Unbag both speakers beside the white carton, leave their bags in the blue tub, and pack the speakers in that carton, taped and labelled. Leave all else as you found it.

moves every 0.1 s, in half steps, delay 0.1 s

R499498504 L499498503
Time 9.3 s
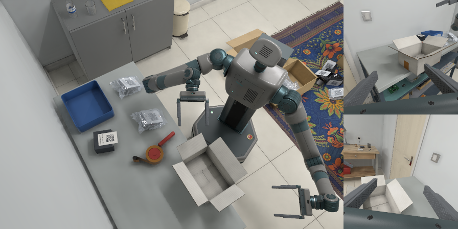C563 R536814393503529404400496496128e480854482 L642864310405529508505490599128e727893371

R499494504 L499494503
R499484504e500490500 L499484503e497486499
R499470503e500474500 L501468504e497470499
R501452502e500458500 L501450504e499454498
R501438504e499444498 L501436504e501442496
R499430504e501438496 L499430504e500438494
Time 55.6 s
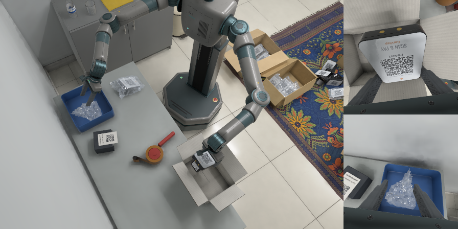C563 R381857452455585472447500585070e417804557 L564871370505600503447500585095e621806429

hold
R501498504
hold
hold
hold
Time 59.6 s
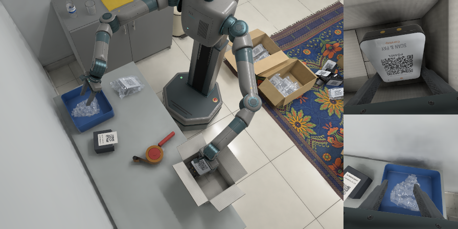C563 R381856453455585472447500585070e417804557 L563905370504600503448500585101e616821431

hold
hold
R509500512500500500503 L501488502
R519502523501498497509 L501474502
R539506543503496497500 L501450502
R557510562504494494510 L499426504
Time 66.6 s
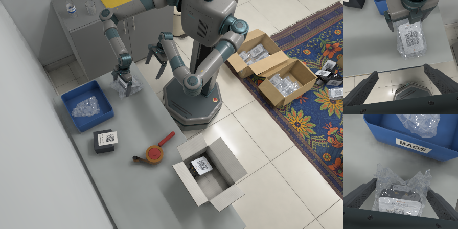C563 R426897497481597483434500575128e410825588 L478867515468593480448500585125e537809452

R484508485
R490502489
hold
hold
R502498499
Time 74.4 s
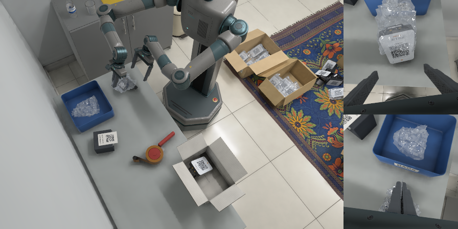C563 R417876490475594478434500575002e408815586 L454887522467590471434500575125e523822471

L482524485496496506500
L471536479492494507500
L462548471491492510500
L456554467491492510500
L460558466493492509500
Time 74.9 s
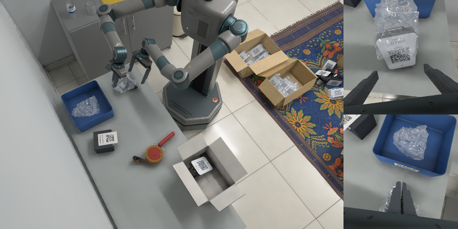C563 R417876490475594478434500575002e408815586 L449893518465587466431501573125e522825473

L462554467495494508500e498520513
L471550474e498520513
L477542478
L486532486
L491522488
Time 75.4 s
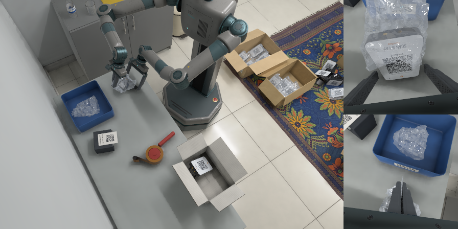C563 R417876490475594478434500575002e408815586 L442904512463585462429500570125e522829475

hold
hold
hold
L503498501500500500460
L503498501500500500460
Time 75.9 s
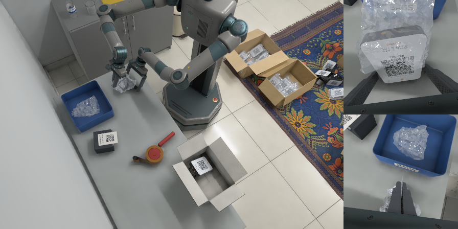C563 R417876490475594478434500575002e408815586 L441906511463585463429500570125e523831476

L503498501500500500460
L503498501500500500485
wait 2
R502494499
R501490497
R498482494
R495474491
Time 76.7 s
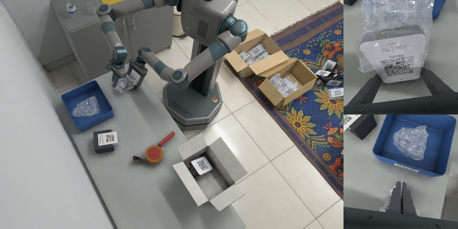C563 R417876490475594478434500575002e408815585 L441906511463585463429500570095e522831476

R489462487
R486452484 L504498499500500500500
R482442479498498501500
R480432475499496503500
R476422470497494503500
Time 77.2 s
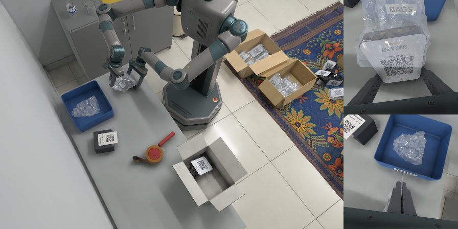C563 R414869487475594477434500575002e407812584 L440905511461584461429500571095e522831476

R474416469
R471414468499494503500e499452481
R472414470499494503500
R477426472499494503500
R480438475499494503500
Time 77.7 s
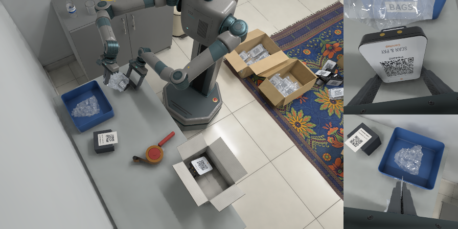C563 R408853481474593475431500572002e407804580 L441906511463585463429500570096e523831476

R485454482
R491466486
R495480493498498501500
hold
hold
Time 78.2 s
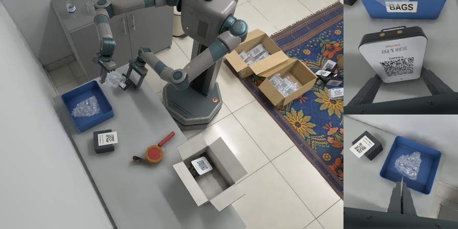C563 R405846477474593474429500571002e408799577 L441906511463585463429500570095e523831476

hold
hold
R504498501
hold
hold
